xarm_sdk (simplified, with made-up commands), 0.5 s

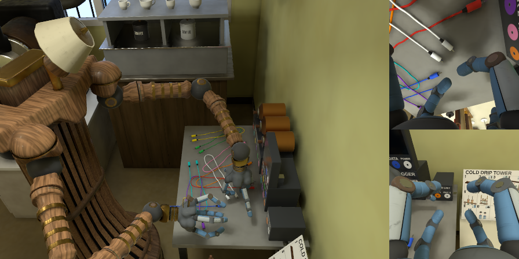R 732 -88 208, 93 32 -17, 11 -71 -70, 76, tips 0 -48 179, 47 0 179, 0 48 179, -48 0 179. L 749 158 77, -1 -1 -100, 81 59 -1, 22, tips 0 21 163, 146 0 157, 0 -21 163, -146 0 158. Base. Camera 921 -841 1328, -27 72 -64, 95 32 -5
right.set_servo_cartesian([731.7, -88.1, 207.6, -103.9, -44.2, -61.5])
right.set_gripper_position(330)
right.move_thumb(0.0, -47.8, 178.6)
right.move_index(47.1, 0.0, 178.6)
right.move_middle(0.0, 47.6, 178.7)
right.move_ring(-47.7, 0.0, 179.0)
left.set_servo_cartesian([748.8, 157.7, 77.4, -179.2, 0.0, 126.0])
left.set_gripper_position(97)
left.move_thumb(0.0, 21.0, 162.9)
left.move_index(146.1, 0.1, 157.5)
left.move_middle(0.2, -20.9, 162.5)
left.move_ring(-145.6, 0.4, 157.7)
base.move(0.0, 0.0, 0.0)

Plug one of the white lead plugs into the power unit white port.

right.set_servo_cartesian([731.1, -88.2, 208.1, -103.8, -44.2, -61.5])
right.set_gripper_position(331)
right.move_thumb(0.0, -48.0, 178.6)
right.move_index(47.4, 0.0, 178.7)
right.move_middle(0.0, 48.2, 178.4)
right.move_ring(-47.4, 0.0, 178.7)
left.set_servo_cartesian([747.8, 157.4, 70.6, -179.9, 0.0, 125.9])
left.set_gripper_position(99)
left.move_thumb(0.0, 21.2, 163.0)
left.move_index(146.2, -0.1, 157.0)
left.move_middle(0.2, -21.2, 162.7)
left.move_ring(-146.5, 0.4, 156.8)
